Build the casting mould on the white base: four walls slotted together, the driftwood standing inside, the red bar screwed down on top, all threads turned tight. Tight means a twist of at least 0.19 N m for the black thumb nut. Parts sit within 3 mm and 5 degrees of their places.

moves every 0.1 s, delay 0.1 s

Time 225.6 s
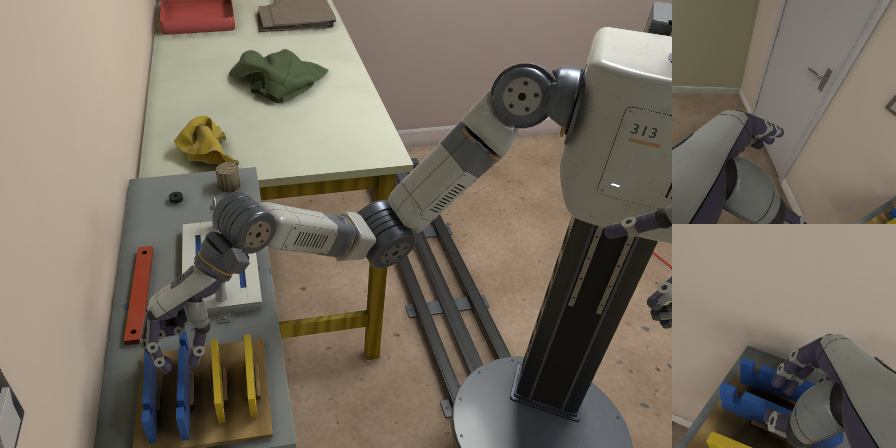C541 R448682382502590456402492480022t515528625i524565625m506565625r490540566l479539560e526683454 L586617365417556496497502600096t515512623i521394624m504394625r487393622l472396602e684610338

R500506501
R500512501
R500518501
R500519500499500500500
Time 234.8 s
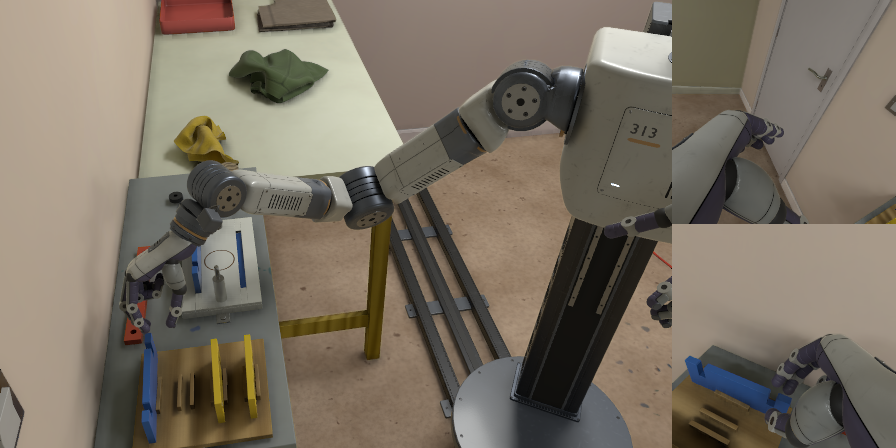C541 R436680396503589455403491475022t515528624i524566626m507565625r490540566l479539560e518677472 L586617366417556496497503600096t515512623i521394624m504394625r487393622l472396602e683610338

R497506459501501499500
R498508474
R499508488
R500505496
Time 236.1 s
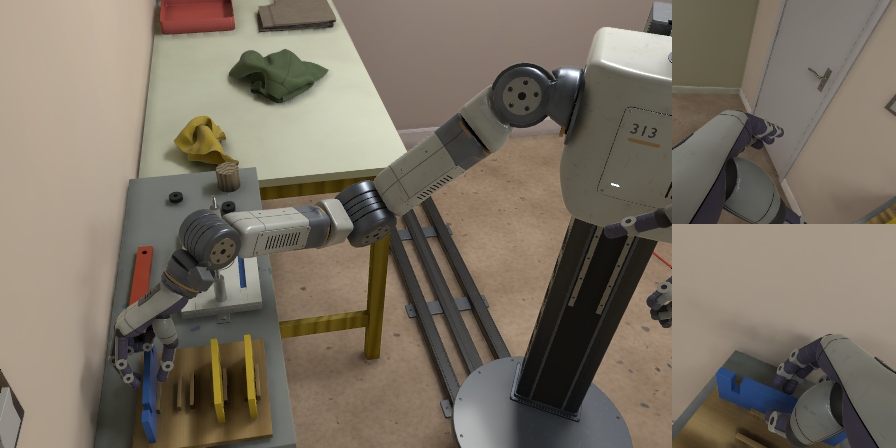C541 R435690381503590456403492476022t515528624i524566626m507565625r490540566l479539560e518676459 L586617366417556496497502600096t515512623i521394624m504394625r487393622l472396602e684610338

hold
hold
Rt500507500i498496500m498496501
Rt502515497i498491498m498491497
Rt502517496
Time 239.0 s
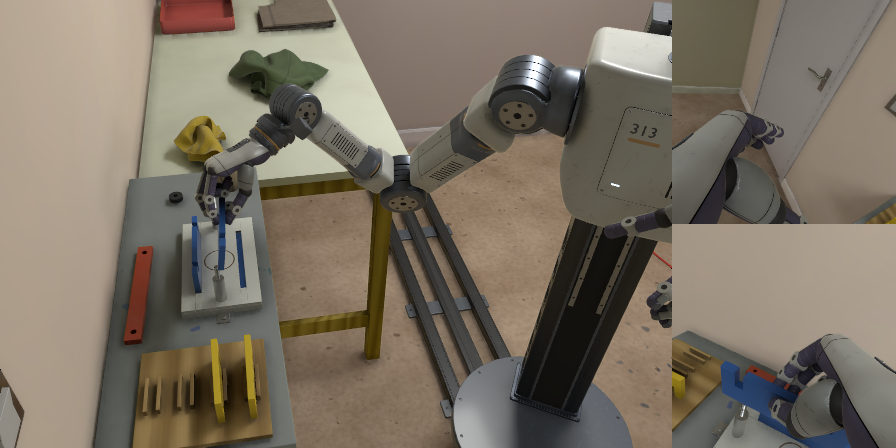C541 R458665445485588454408471474004t517540623i521561625m503558623r490540566l479539560e540687498 L586617366417556496497502600096t515512623i521394624m504394625r487393622l472396602e684610338

R512540533500499504500
R508544520500499503500e541516495
R504540509500500502500
R501530503500500501500
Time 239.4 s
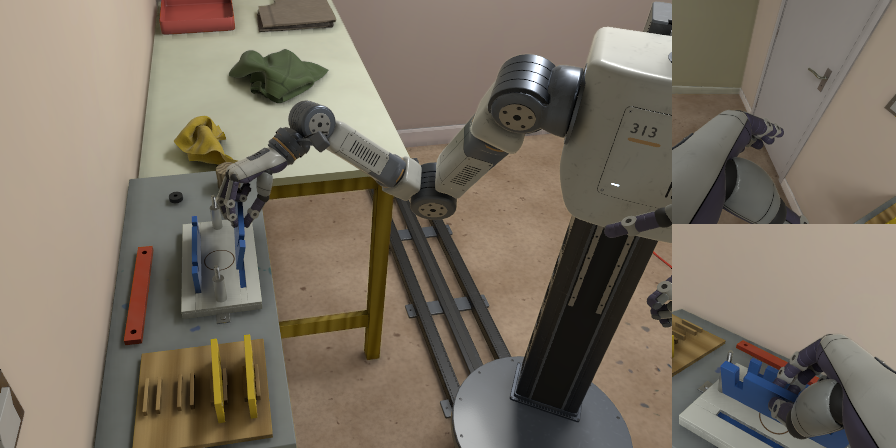C541 R463680457481587454410466473004t517540623i521561625m503558623r490540566l479539560e557694500 L586617366417556496497503600096t515512623i521394624m504394625r487393622l472396602e684610338

R500516501
hold
R500500500
hold
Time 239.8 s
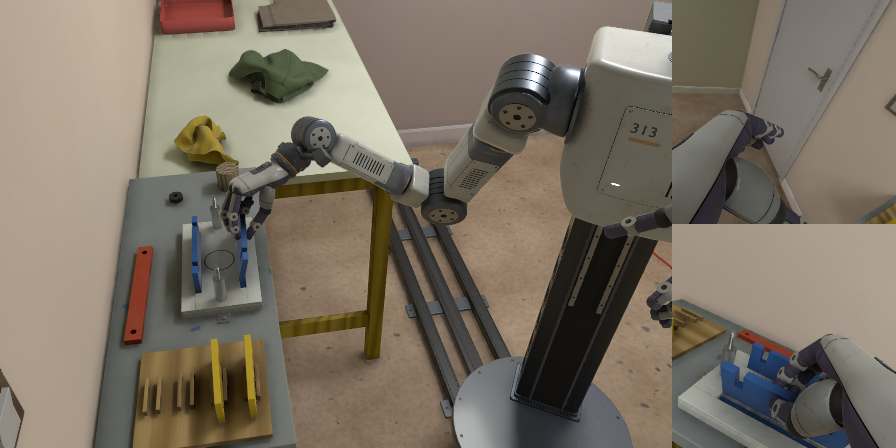C541 R463686458481586454410465473004t517540623i521561625m503558623r490540566l479539560e562696498 L586617366417556496497503600096t515512623i521394624m504394625r487393622l472396602e684610338

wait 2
R501501500499499502500
R501504500498498504500
R501507500
R500508500499499502500
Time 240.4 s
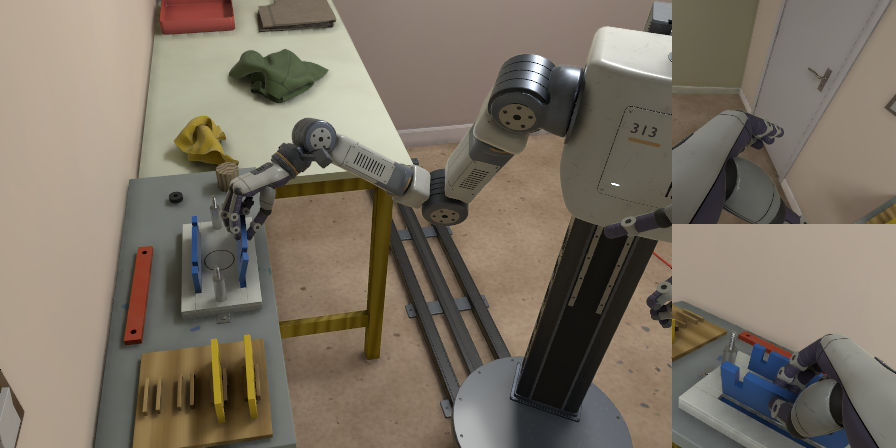C541 R463686457479586452411463472004t517540623i521561625m503558623r490540566l479539560e563696498 L586617366417556496497502600096t515512623i521394624m504394625r487393622l472396602e684610338

R500508500
R500507499
R501504497
R501502496499500499500
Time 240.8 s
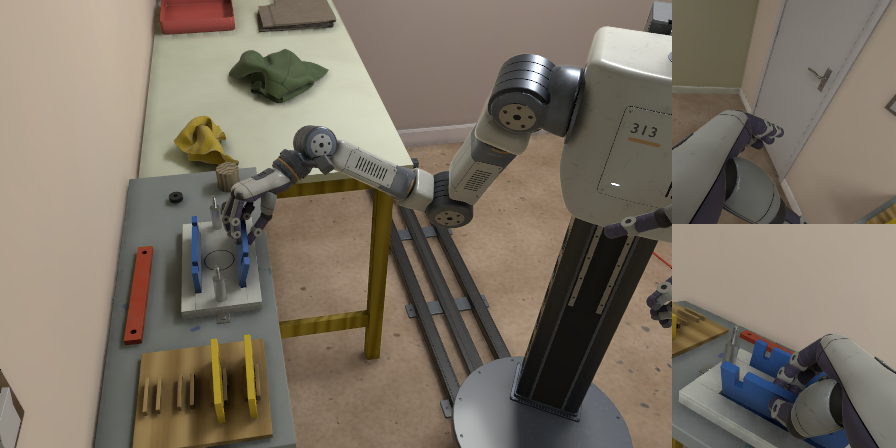C541 R463689457478585452412461472004t517540623i521561625m503558623r490540566l479539560e565697497 L586617366417556496497502600096t515512623i521394624m504394625r487393622l472396602e684610338

R501502498497500499500
R500503500496500499500
R500502501
R501501501
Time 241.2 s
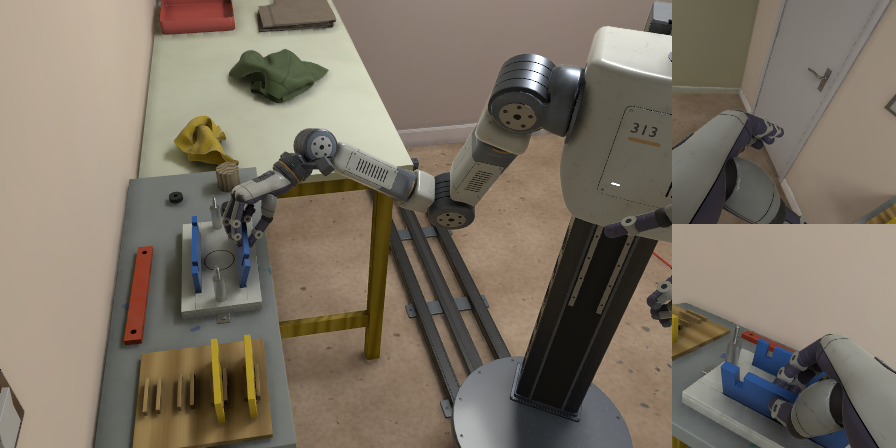C541 R463690457479583449412461473004t517540623i521561625m503558623r490540566l479539560e566697497 L586617366417556496497503600096t515512623i521394624m504394625r487393622l472396602e684610338

R503500501500499499500
R504500501501499497500
R500499500502500493500
R495499499502500488500
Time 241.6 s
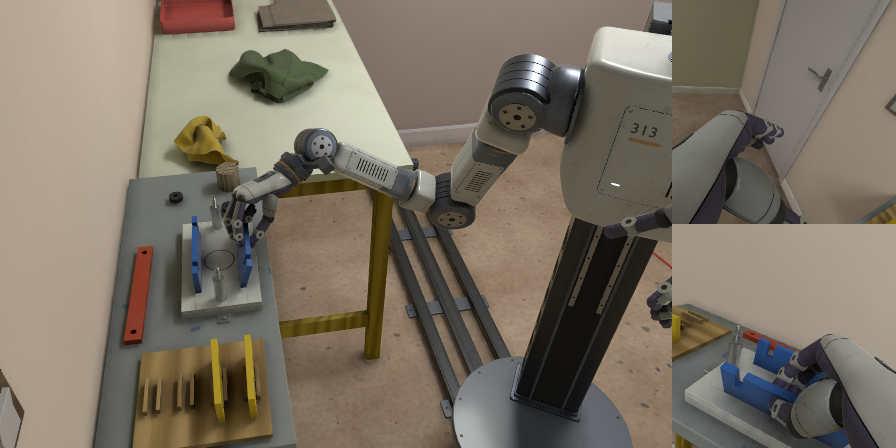C541 R464690457481583448412462472004t517540623i521561625m503558623r490540566l479539560e566697497 L586617365417556496497502600096t515512623i521394624m504394625r487393622l472396602e684610338

R492500499502500486500
R491501499503500486500
R492503499503500489500
R493503499502500491500
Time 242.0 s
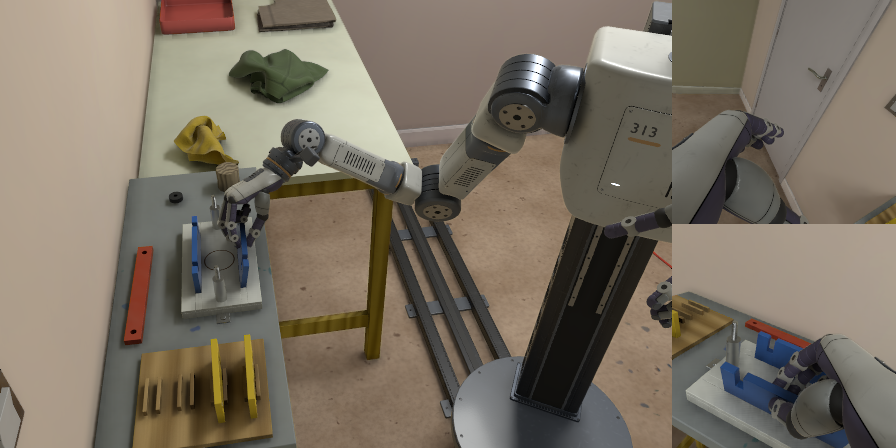C541 R462690457494587451407478471004t517540623i521561625m503558623r490540566l479539560e558694500 L586617366417556496497503600096t515512623i521394624m504394625r487393622l472396602e684610338

R495503500
hold
R499502500500500499500
hold
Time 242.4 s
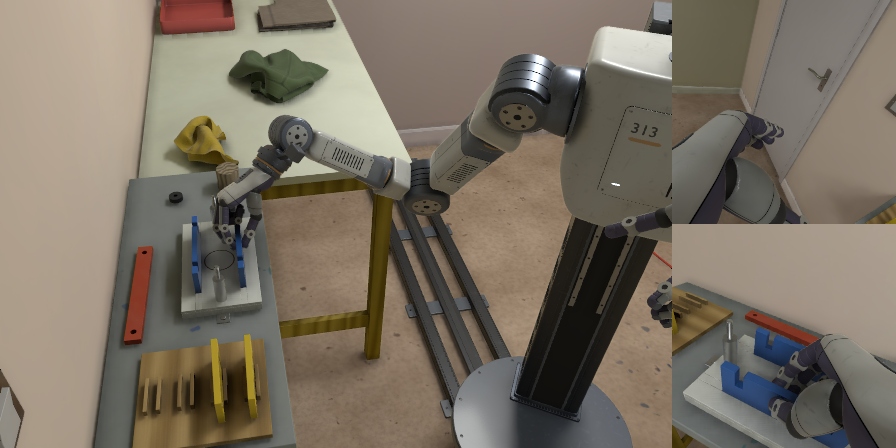C541 R460690457501588453405486471004t517541623i521561625m503558623r490540566l479539560e553692501 L586617366417556496497502600096t515512623i521394624m504394625r487393622l472396602e684610338

hold
R500501500t501509496i500495498m500496498
Rt500501500i500499500m500499500
Rt500498500i500502500m500502500
Rt500496500i499504500m500504500
hold
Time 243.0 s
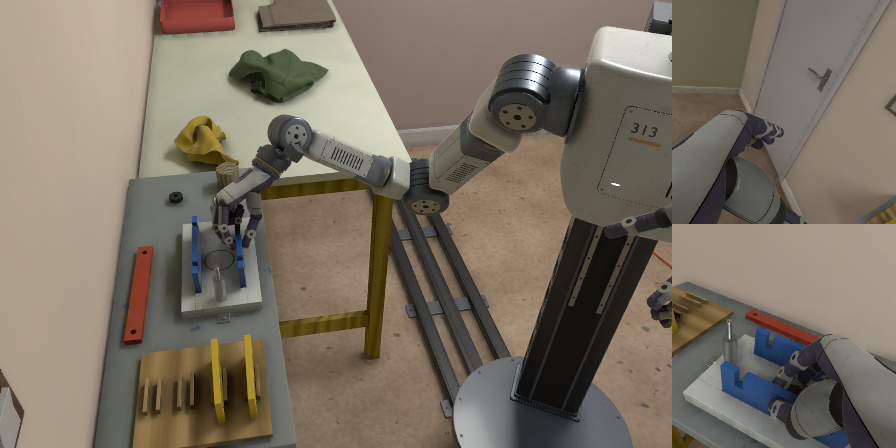C541 R460690457502588453405486471007t517539623i522562625m503559624r490540566l479539560e552691501 L586617366417556496497502600096t515512623i521394624m504394625r487393622l472396602e684610338

hold
Rt499494501i501500500m501501501
R500495500t498494501i502500500m502502501
R500486500t498494501i502500500m503502501
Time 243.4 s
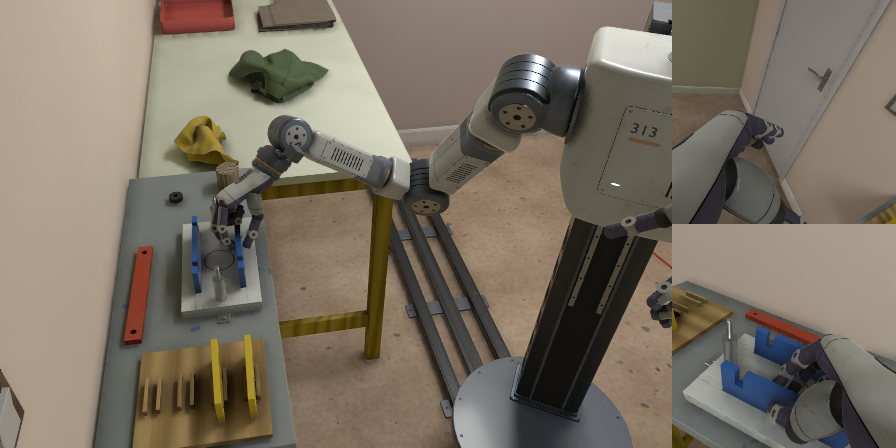C541 R460691457502588453405486471014t517535623i521565625m503563624r490540566l479539560e553692501 L586617366417556496497502600096t515512623i521394624m504394625r487393622l472396602e684610338

R500479496i502500500m502502501
R501478491
R504481479500501500500
R506484465501502499500t500499500
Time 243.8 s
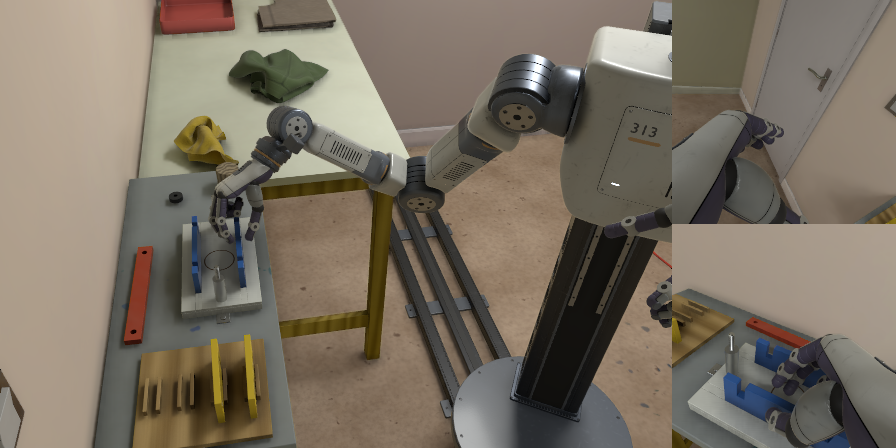C541 R461685455502588453405486471021t515529624i524565625m506565625r490540566l479539560e550690502 L586617366417556496497503600096t515512623i521394624m504394625r487393622l472396602e684610338

R508488451501502499500
R509492444501502499500
R509495442501503499500
R509496441501503498500
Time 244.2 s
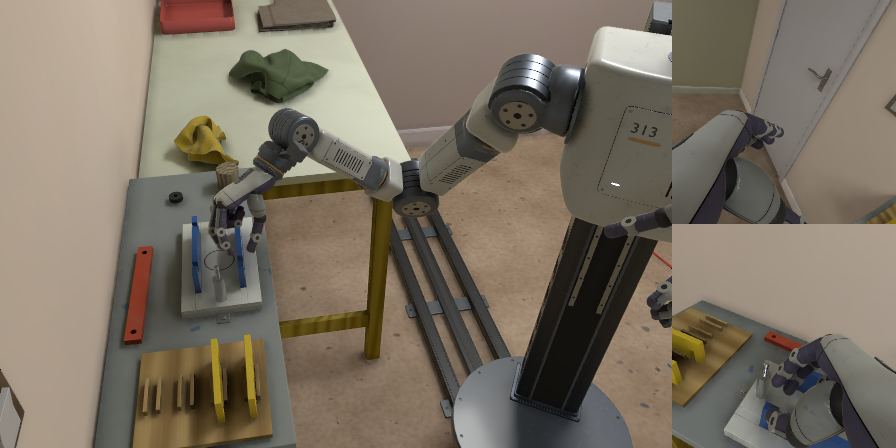C541 R463680439501589454404488473021t515529624i524565625m506565625r490540566l479539560e545690497 L586617366417556496497503600096t515512623i521394624m504394625r487393622l472396602e684610338

R510498442501503498500
R510499441500503499500
R510501442500503499500
R509503441501502499500
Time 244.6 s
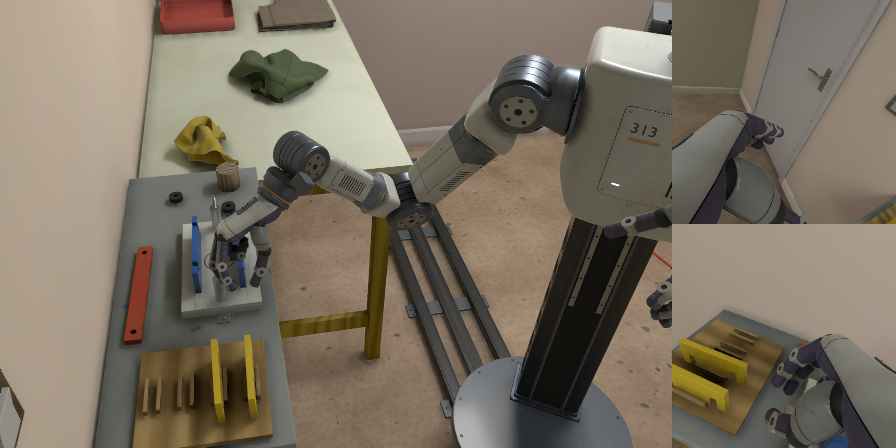C541 R467679417501589455403490477022t515529624i524565625m506565625r490540566l479539560e539691487 L586617366417556496497503600096t515512623i521394624m504394625r487393622l472396602e684610338

R509506444501502499500
R508509449501502499500
R507512461500502499500
R504514476
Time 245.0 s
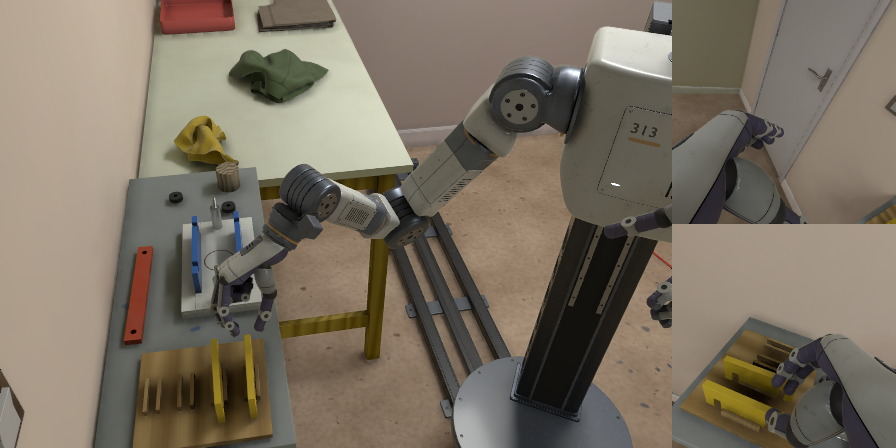C541 R471681395501590456402492480022t515529624i524565625m506565625r490540566l479539560e536691474 L586617365417556496497503600096t515512623i521394624m504394625r487393622l472396602e684610338

R502512489
R501507497
hold
hold
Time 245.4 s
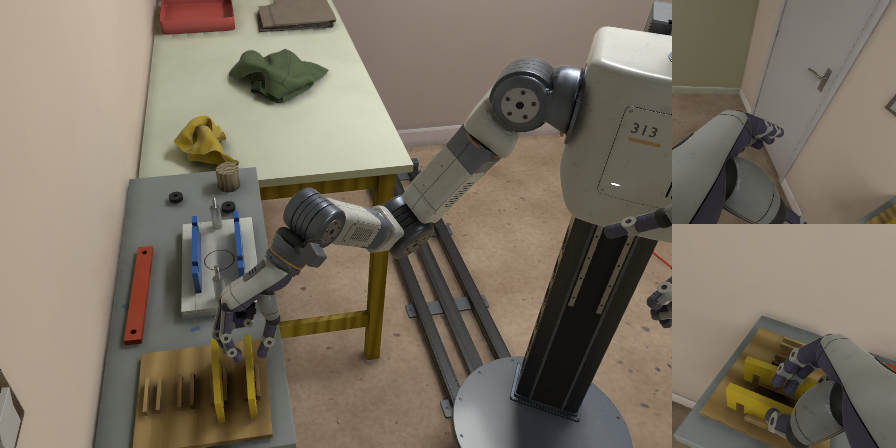C541 R472685389501590456402492481022t515529624i524565625m506565625r490540566l479539560e537692470 L586617366417556496497503600096t515512623i521394624m504394625r487393622l472396602e684610338

R500500500
R500501500
R500508500
R499515499500499499500
R499519499
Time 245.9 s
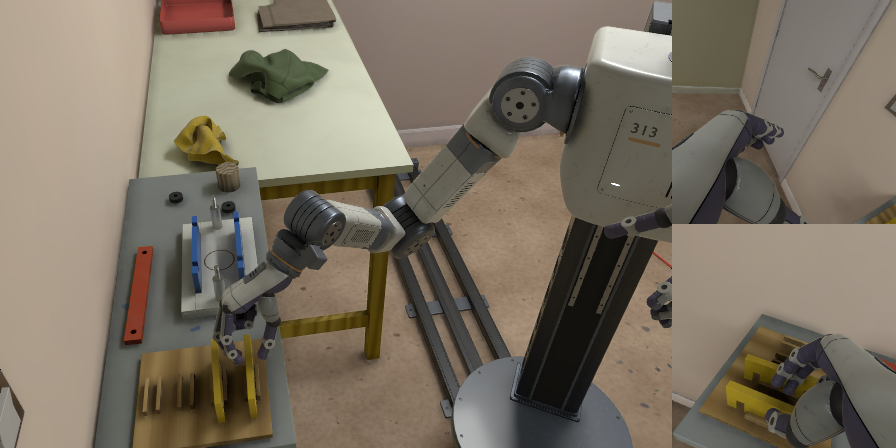C541 R473687389501590456402492481022t515529624i524565625m506565625r490540566l479539560e537692470 L586617366417556496497502600096t515512623i521394624m504394625r487393622l472396602e684610338

R500517499
R500511500
hold
hold
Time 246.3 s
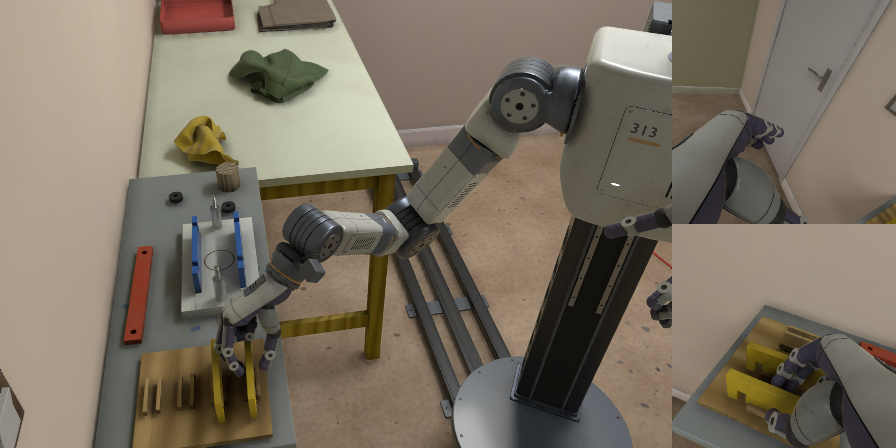C541 R472692389502590456402493480022t515529624i524565625m506565625r490540566l479539560e540694471 L586617366417556496497502600096t515512623i521394624m504394625r487393622l472396602e684610338

R500500500
hold
Rt500508500i498495499m498493498
Rt502515497i498491498m498491497
Rt502516496i498491497m499492496
Rt503517495i499491497m500492496
Rt503518493i499491497m501492496
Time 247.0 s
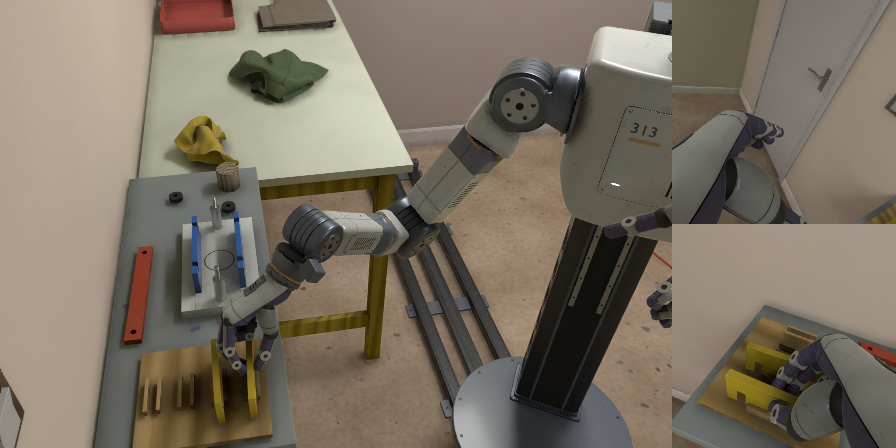C541 R472692389502590456402493480006t516538623i522559624m504558623r490540566l479539560e540694471 L586617366417556496497503600096t515512623i521394624m504394625r487393622l472396602e684610338

Rt502519492m501492496
hold
Ri499490496
hold
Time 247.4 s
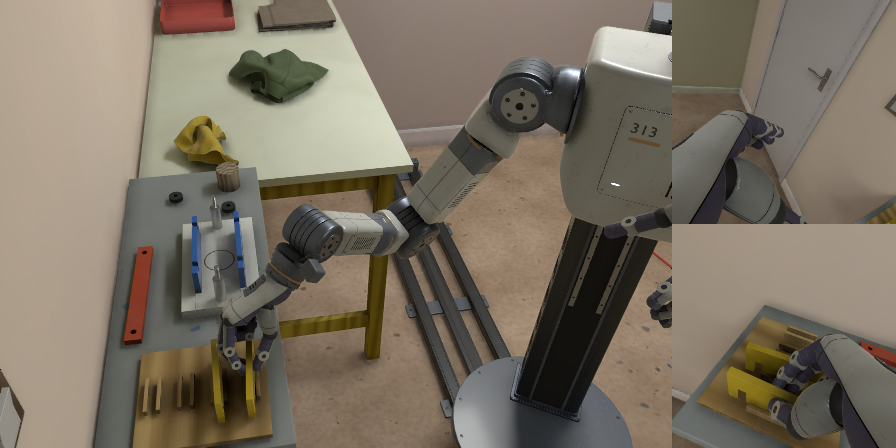C541 R472692389502590456402493480005t517539623i522560624m505558622r490540566l479539560e540694471 L586617366417556496497502600096t515512623i521394624m504394625r487393622l472396602e684610338

hold
R500491501
R500482503500502500500
R497474513500507501500
R494474524500512500500
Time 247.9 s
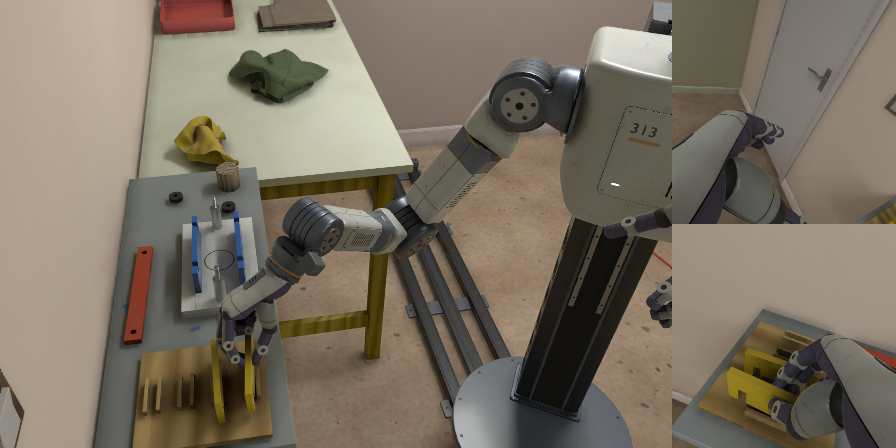C541 R472688389502590456402493482005t517539623i522560624m505558622r490540566l479539560e539693471 L586617366417556496497502600096t515512623i521394624m504394625r487393622l472396602e684610338

R492474534500516500500
R490476539500519500500
R490480540500520500500
R490482539500520500500
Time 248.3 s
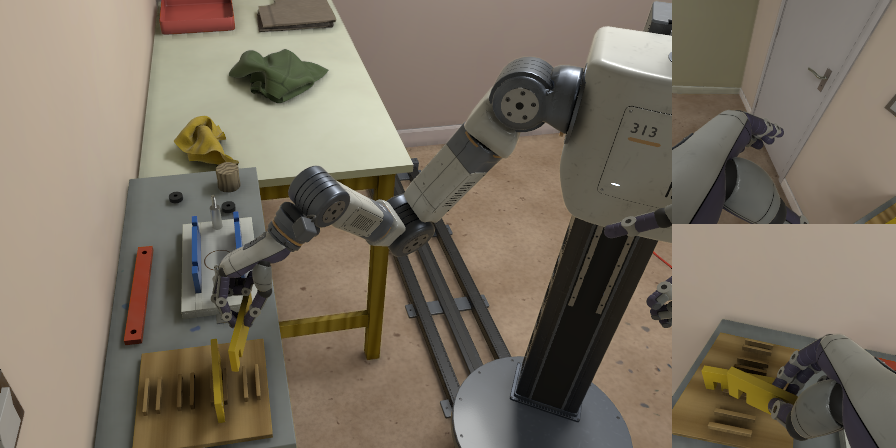C541 R468679402492589456400492503004t517539623i522560624m505558622r490540566l479539560e538692471 L586617366417556496497503600096t515512623i521394624m504394625r487393622l472396602e684610338

R491484538500520500500
R491485537500521500500
R491486536500521500500
R491486536500521500500
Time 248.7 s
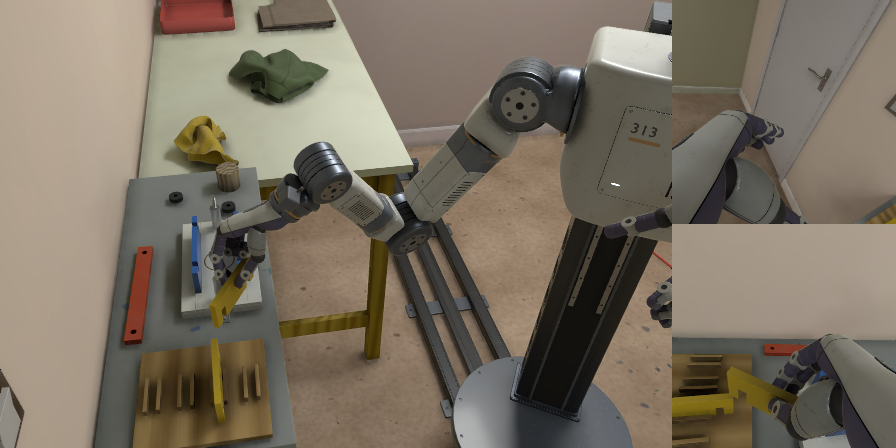C541 R464673417480589459405493530004t517539623i522560624m505558622r490540566l479539560e537692472 L586617366417556496497502600096t515512623i521394624m504394625r487393622l472396602e684610338

R491487535500520500500
R491489535500520500500
R491490536501521500500e491494503
R491491536501521500500e490494504
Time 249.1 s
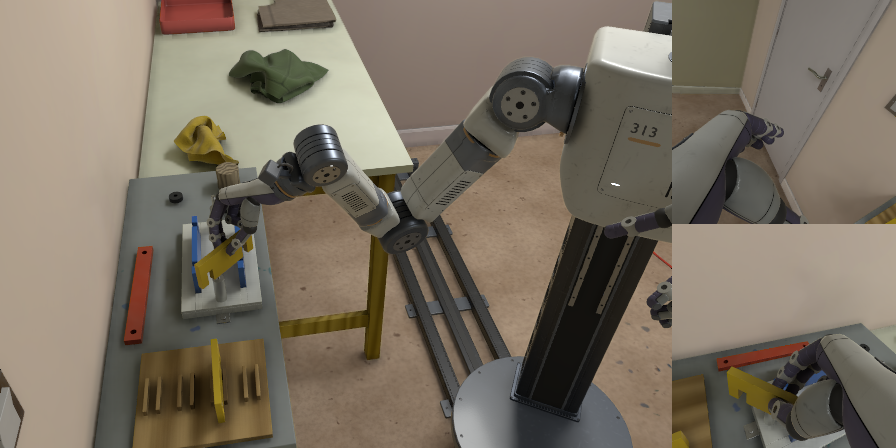C541 R460668431470589466417493555004t517539623i522560624m505558622r490540566l479539560e535691471 L586617366417556496497502600096t515512623i521394624m504394625r487393622l472396602e684610338

R490491536500521500500e490493504
R490493537500521500500
R489495538500521500500
R489497539500520500500
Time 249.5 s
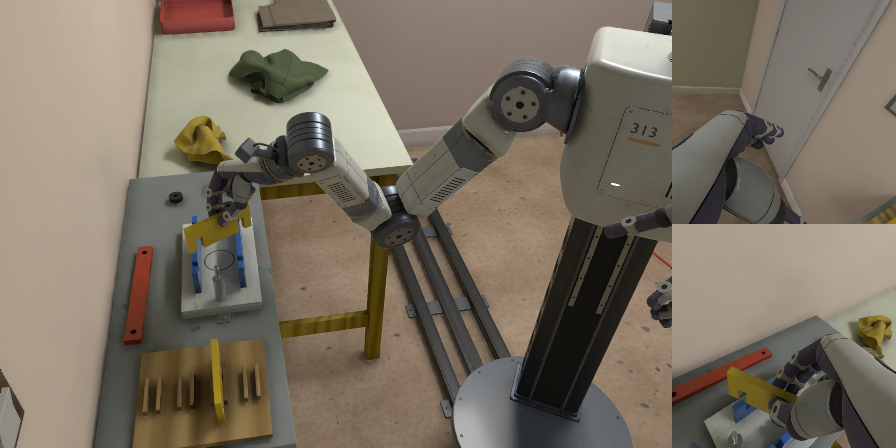C541 R456665445462589476435493575004t517539623i522560624m505558622r490540566l479539560e531688472 L586617366417556496497503600096t515512623i521394624m504394625r487393622l472396602e684610338

R489500540500520500500e498499495
R489505541500520500500e502503484
R489515539500520500500e509508475
R491525533500519500500e514511471
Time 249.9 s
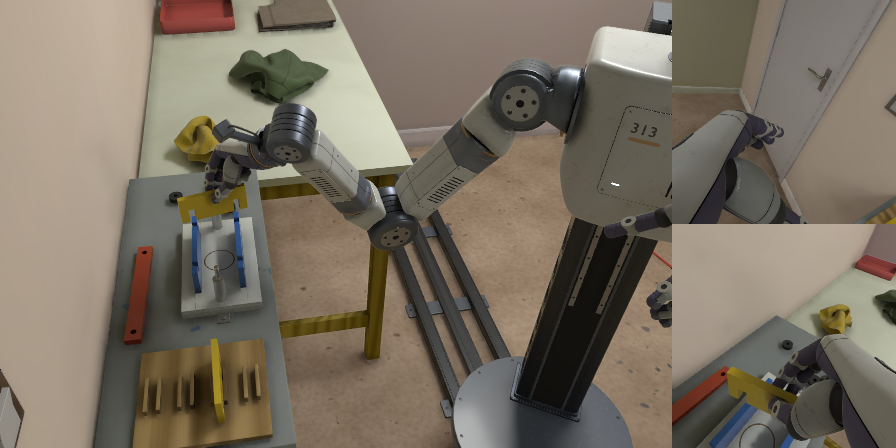C541 R451666461457589486457493590004t517539623i522560624m505558622r490540566l479539560e530688471 L586617366417556496497503600096t515512623i521394624m504394625r487393622l472396602e684610338

R494528521501515500500e517511472
R497526509501509500500e516509474
R499516502501504500500e511505483
hold
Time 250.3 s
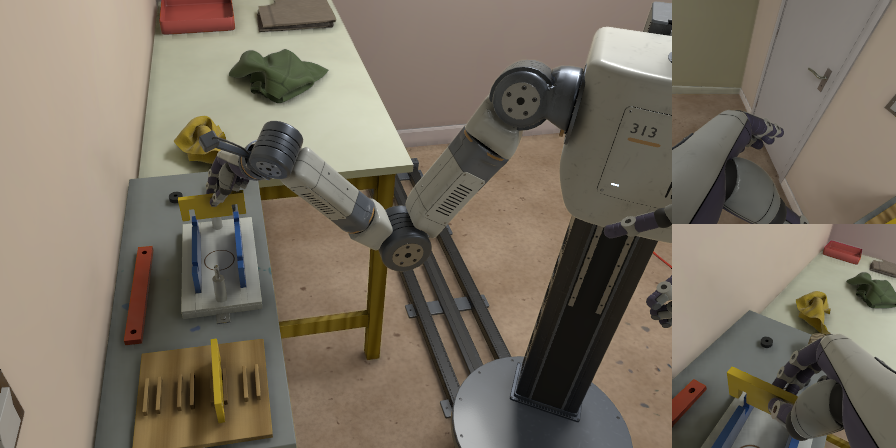C541 R449675469455589494473493596004t517539623i522560624m505558622r490540566l479539560e536691460 L586617366417556496497503600096t515512623i521394624m504394625r487393622l472396602e684610338

hold
hold
R500501499500500502500
R501502498
R501503499500499502500
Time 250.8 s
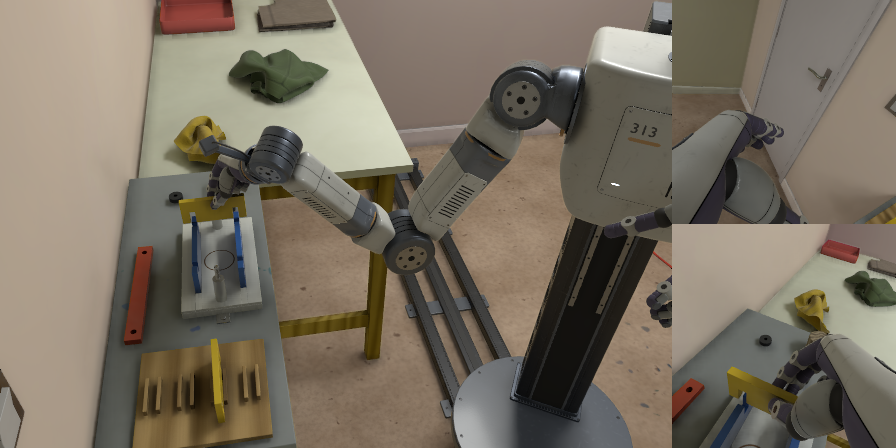C541 R449676469454589494474493596004t517539623i522560624m505558622r490540566l479539560e538692458 L586617366417556496497503600096t515512623i521394624m504394625r487393622l472396602e684610338

R501504500
R500505500
R500506500
R500507500
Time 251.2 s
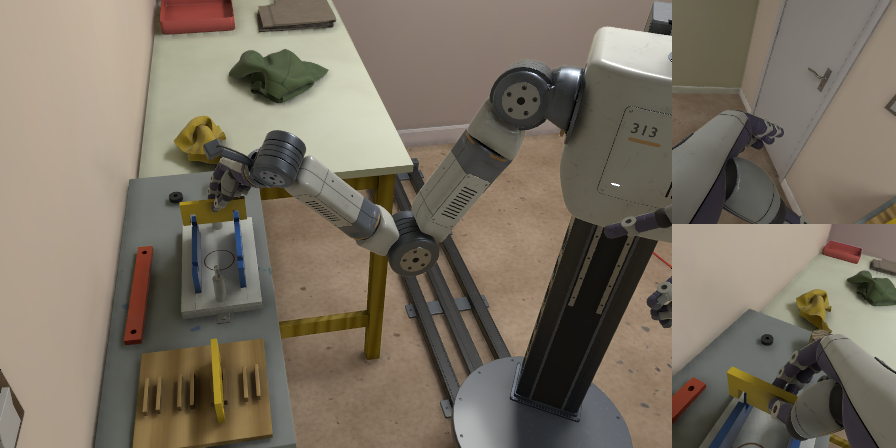C541 R449678468453588494473492596004t517539623i522560624m505558622r490540566l479539560e540693459 L586617366417556496497503600096t515512623i521394624m504394625r487393622l472396602e684610338

R500508501
R500509500
R500509499
R500509499
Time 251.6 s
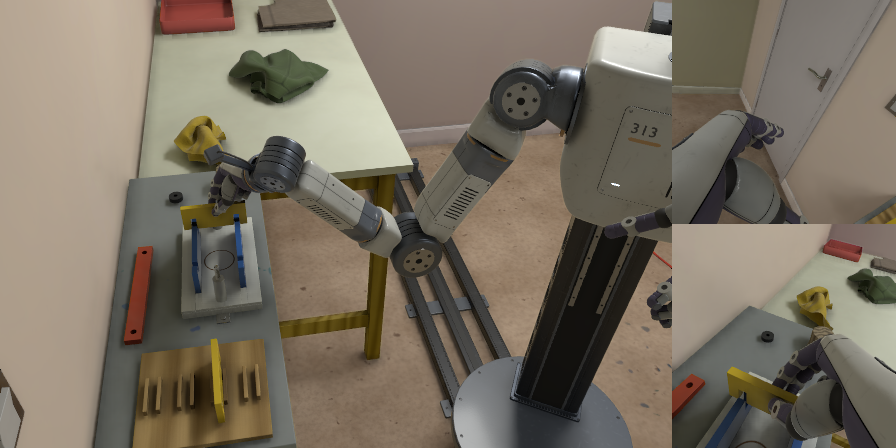C541 R449680469453588494473492596004t517539623i522560624m505558622r490540566l479539560e541694459 L586617365417556496497502600096t515512623i521394624m504394625r487393622l472396602e684610338

R500508500
hold
hold
hold
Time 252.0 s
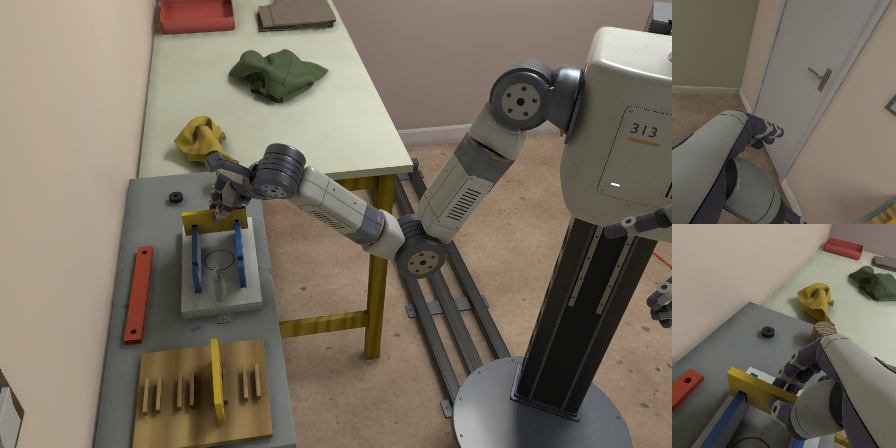C541 R449683468453588494473492596004t517539623i522560624m505558622r490540566l479539560e543695459 L586617366417556496497502600096t515512623i521394624m504394625r487393622l472396602e684610338

R500501500500500501500
R500502500501500502500
R501502500
R502501500
R501501499
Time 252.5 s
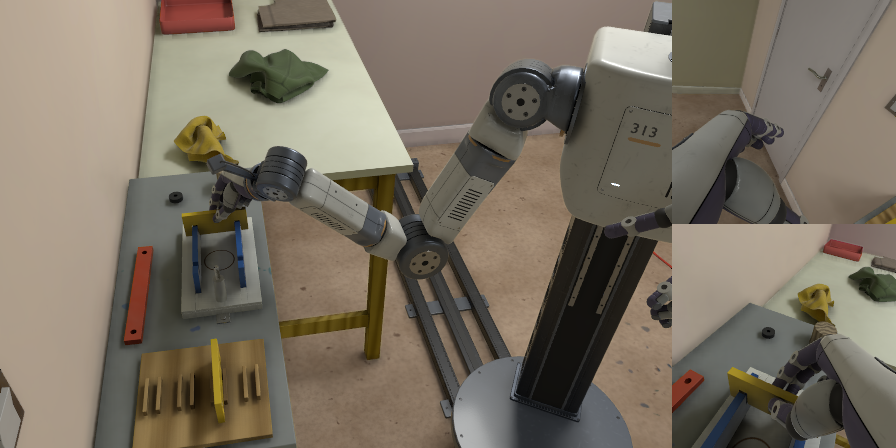C541 R449684468452587495473491596004t517539623i522560624m505558622r490540566l479539560e544696459 L586617366417556496497502600096t515512623i521394624m504394625r487393622l472396602e684610338

R499501498
R497501499
R497501500
R498501502
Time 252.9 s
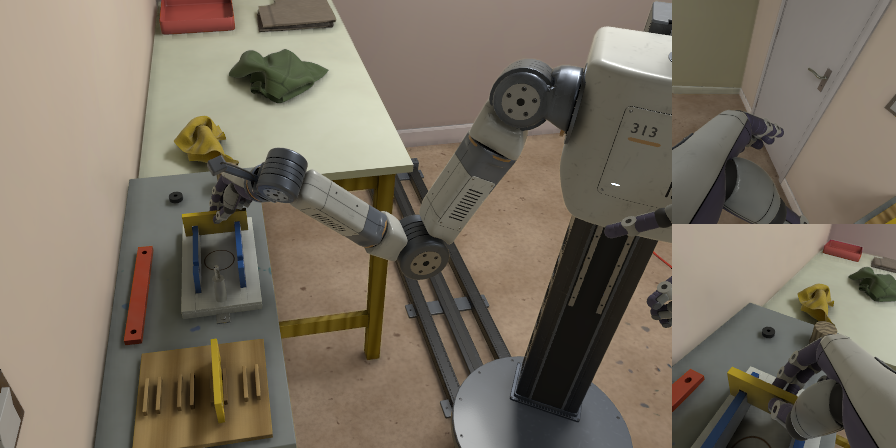C541 R449684468452587495473491596004t517539623i522560624m505558622r490540566l479539560e544696459 L586617366417556496497503600096t515512623i521394624m504394625r487393622l472396602e684610338

R501502503
R502502501
R502502499
R500502499
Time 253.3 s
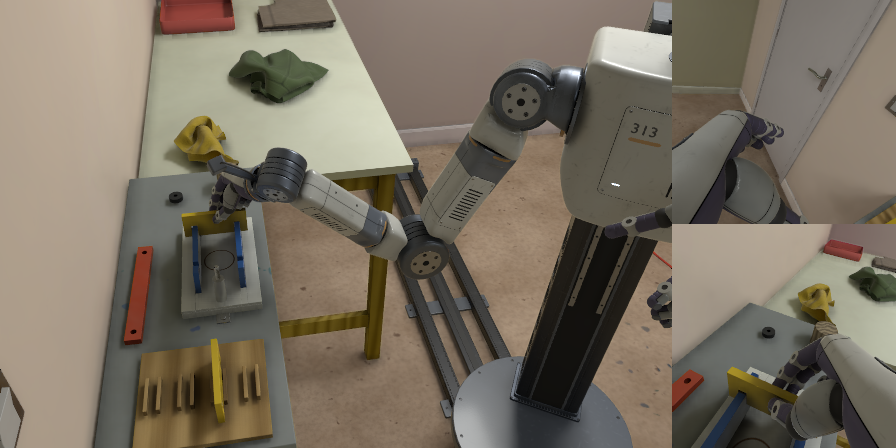C541 R449685469452587495473491596004t517539623i522560624m505558622r490540566l479539560e545696459 L586617365417556496497502600096t515512623i521394624m504394625r487393622l472396602e684610338

R499502500
R499502500
R500502500
hold
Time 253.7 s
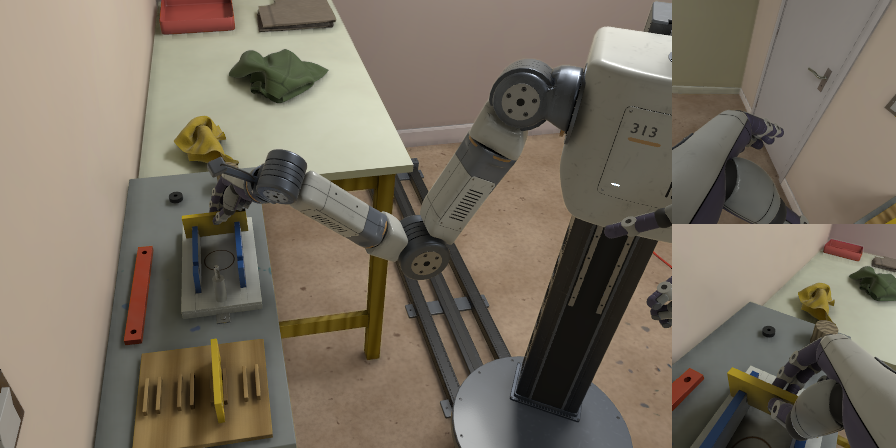C541 R449685468451587495473491596004t517539623i522560624m505558622r490540566l479539560e545696459 L586617366417556496497502600096t515512623i521394624m504394625r487393622l472396602e684610338

hold
hold
R500505500499500501500
R501510500e507504505
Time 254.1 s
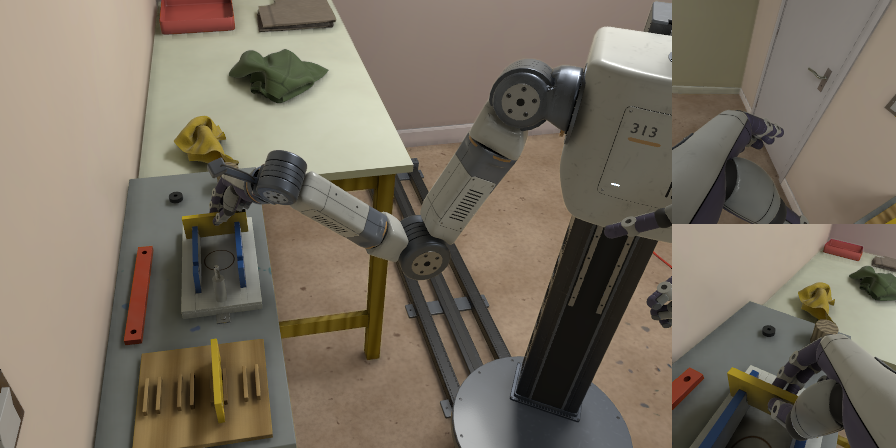C541 R449685468451587495473491596004t517539623i522560624m505558622r490540566l479539560e545696459 L586617366417556496497502600096t515512623i521394624m504394625r487393622l472396602e684610338

R501513500500499501500
R501511500500499501500
R500509500
R500507500
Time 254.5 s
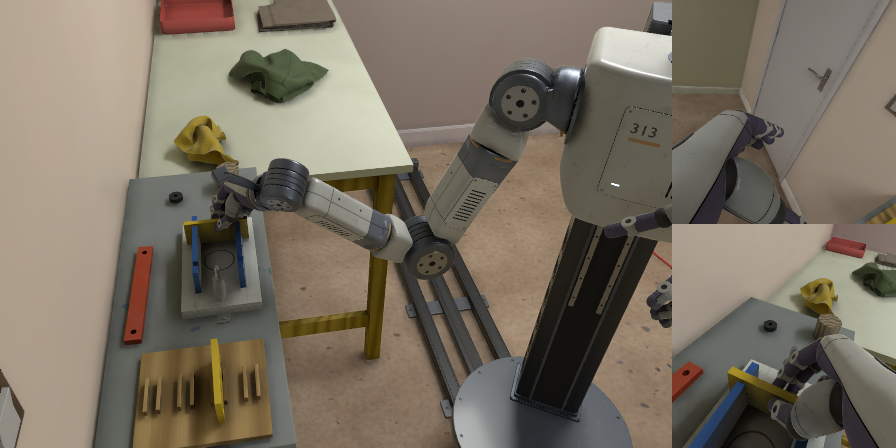C541 R449690468450586494472491596004t517539623i522560624m505558622r490540566l479539560e548697461 L586617366417556496497503600096t515512623i521394624m504394625r487393622l472396602e684610338

R500505500
R500503500500500500500
hold
hold
R500502500t500509496i499495498m500496498
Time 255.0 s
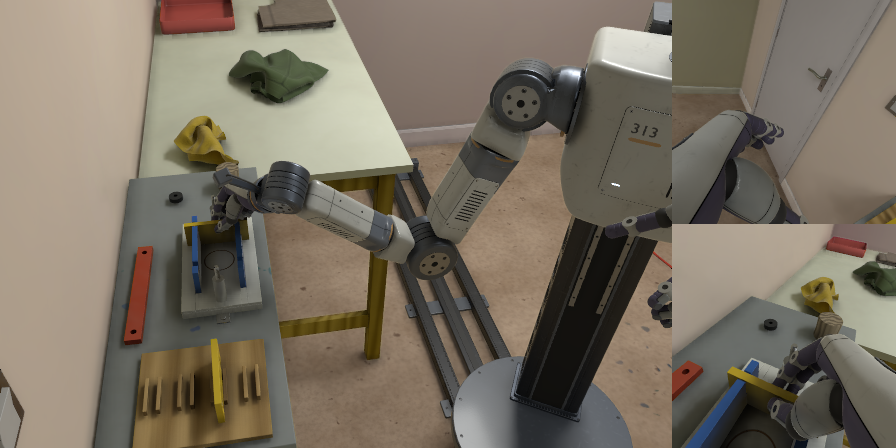C541 R449690468450586494472491596004t517539623i522560624m505558622r490540566l479539560e549698461 L587617365417556496497502600096t515512623i521394624m504394625r487393622l472396602e684610338

R500500500t501500500i500499500m500499500
Rt500499500i500501500m500501500
Ri500501500m500501500
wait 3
R502491501t500498500i500502500m500502500
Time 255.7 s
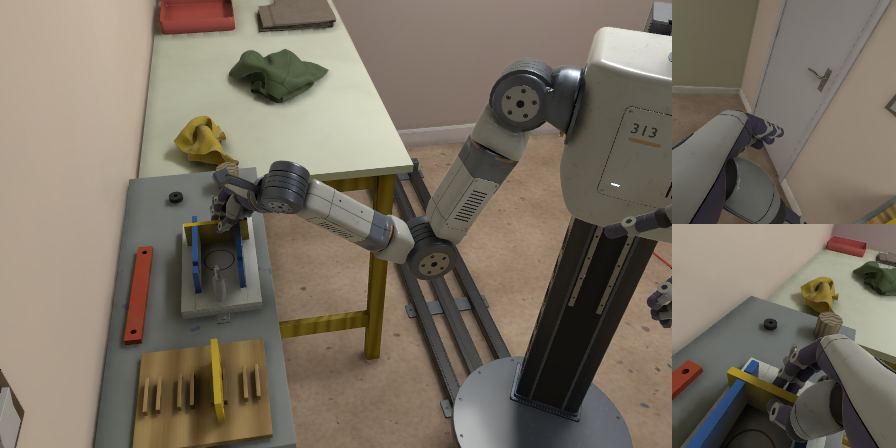C541 R449690468450586493472491596008t518537623i522562624m505559622r490540566l479539560e549698461 L586617365417556496497502600096t515512623i521394624m504394625r487393622l472396602e684610338

R506482500
R509473496500496500500m500502500
R510472490500492500500t499495500i501499500m500500501
R509475479501487500500t498494501i501500501m501502502
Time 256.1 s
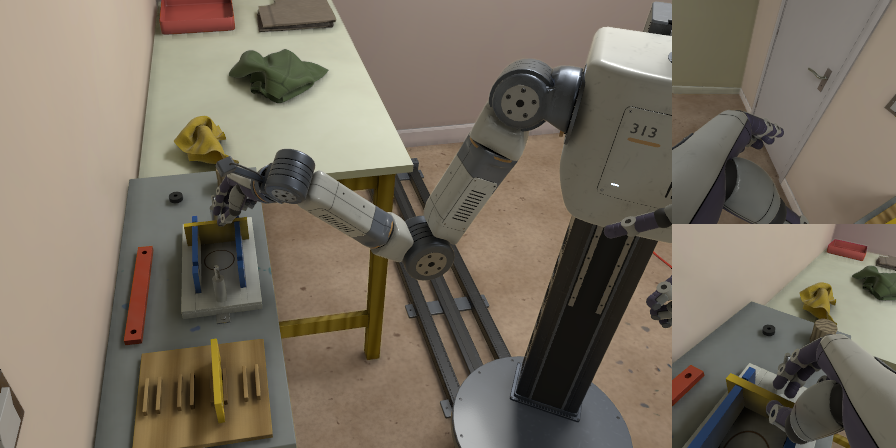C541 R452684468450586492470491595012t518535623i522564624m505561622r490540566l479539560e547697460 L586617366417556496497503600096t515512623i521394624m504394625r487393622l472396602e684610338

R507480468501484500500i501501501m501503502e497498500
R506486461501481499500t498496501i501502501m501503502e498499500
R505490461501481499500
R504494463500481499500
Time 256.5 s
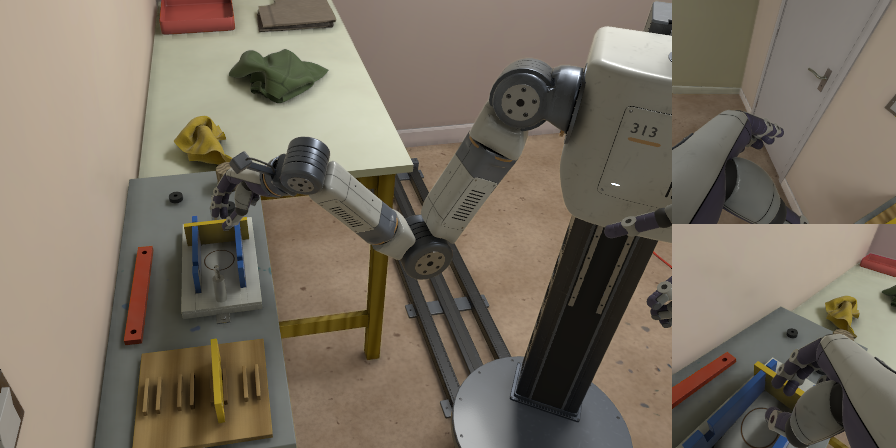C541 R455676455453587483450490586020t515529624i523564625m506564625r490540566l479539560e546696460 L586617366417556496497503600096t515512623i521394624m504394625r487393622l472396602e684610338

R503495464500480499500
R502496465500480499500
R502497466501480500500
R502498466501480500500m500501500e497499502
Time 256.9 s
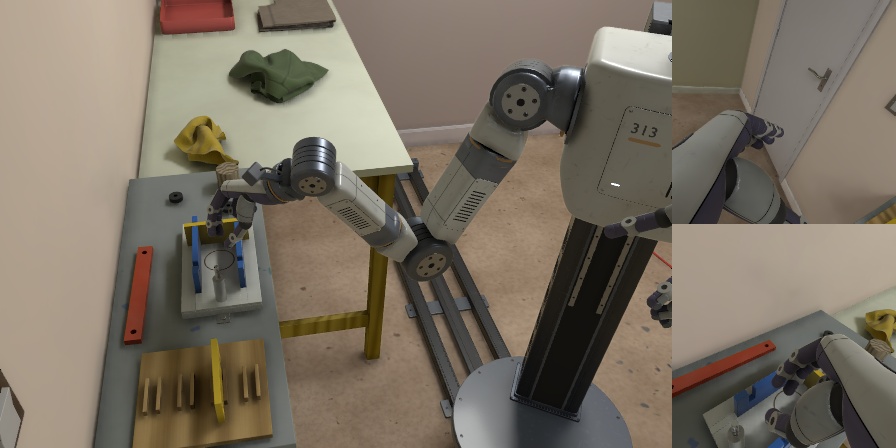C541 R456674441460588472430491570021t515529624i524565625m506565625r490540566l479539560e546696458 L586617366417556496497502600096t515512623i521394624m504394625r487393622l472396602e684610338

R502498466501480500500e496498502
R501499467500481499500e494498500
R501500466500481499500e495497498
R501500466500481499500e494497499
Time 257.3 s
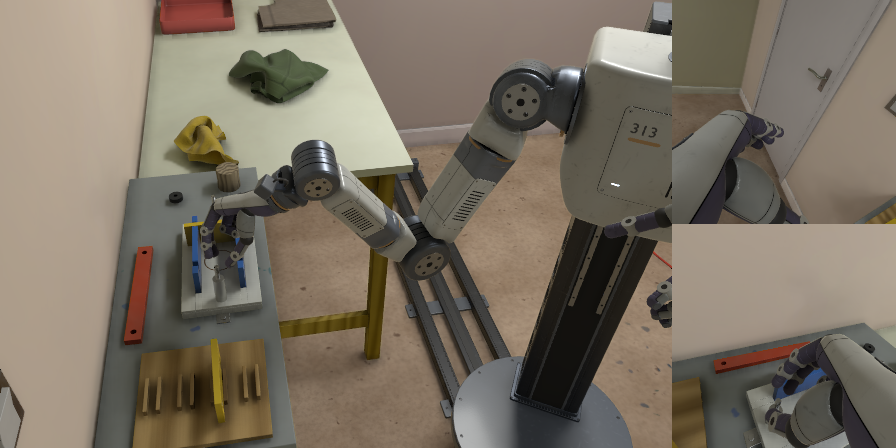C541 R457674428469588464414490550022t515528624i524565625m506566625r490540566l479539560e544696459 L586617366417556496497503600096t515512623i521394624m504394625r487393622l472396602e684610338

R501500466501480499500
R501501466501480499500
R500503465500481500500
R500504464500481500500
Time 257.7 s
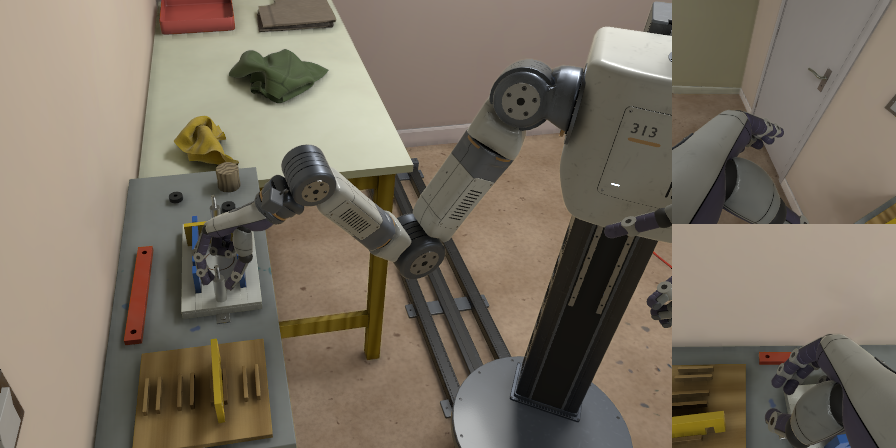C541 R458674414481589459404491526022t515528624i524565625m506566625r490540566l479539560e541694458 L586617366417556496497503600096t515512623i521394624m504394625r487393622l472396602e684610338

R501505463500481499500
R501506462501481499500
R501508461500481499500
R500513460500481500500
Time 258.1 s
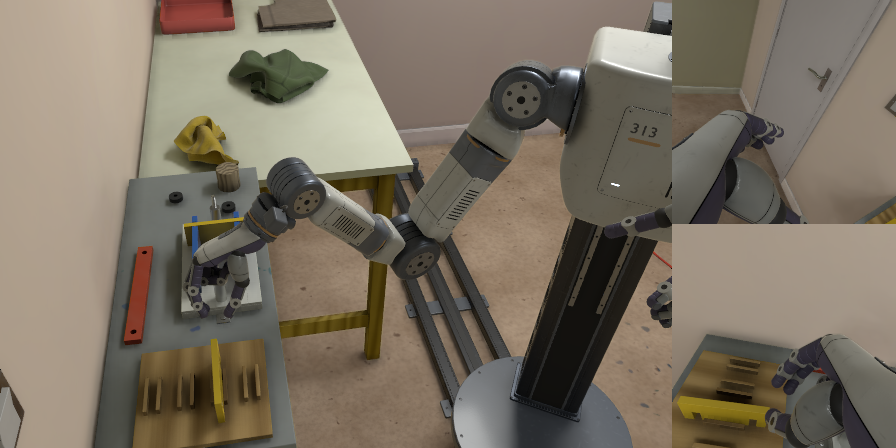C541 R459676400492590456400492501022t515528624i524565625m506566625r490540566l479539560e539692456 L586617366417556496497503600096t515512623i521394624m504394625r487393622l472396602e684610338

R500516463500482500500
R500520473500486500500
R500519486500491500500
R500513495
